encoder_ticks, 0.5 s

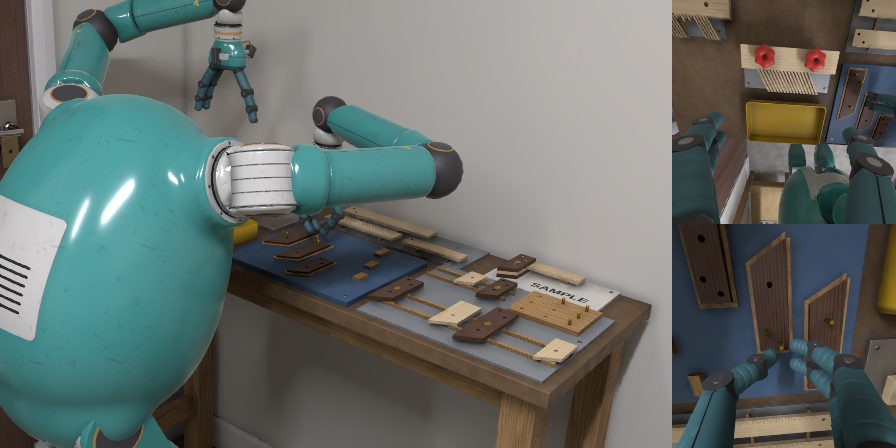R joints 99 49 -63 108 90 -94 -8, 444 -59 39, -3 5 -100, 1 100 5, 12, tips 0 -15 146, 12 14 146, -12 14 147. L joints 123 74 -65 106 -65 106 -25, 439 198 237, 0 0 -100, 0 -100 0, 126, tips 0 75 145, 12 -74 147, -12 -74 147. Torso joints 416. Base. Camera -848 -1065 640, 75 56 -34, 61 -79 5
3173,2600,1328,3282,3077,977,1956,12,0,-15,146,12,14,146,-12,14,147,3444,2890,1303,3257,1309,3256,1764,126,0,75,145,12,-74,147,-12,-74,147,416,0,0,2048

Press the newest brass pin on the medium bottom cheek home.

3200,2560,1309,3271,3071,948,1994,11,0,-15,146,12,15,146,-12,13,146,3444,2890,1303,3257,1309,3256,1764,126,0,75,145,12,-74,147,-12,-74,147,416,0,0,2048
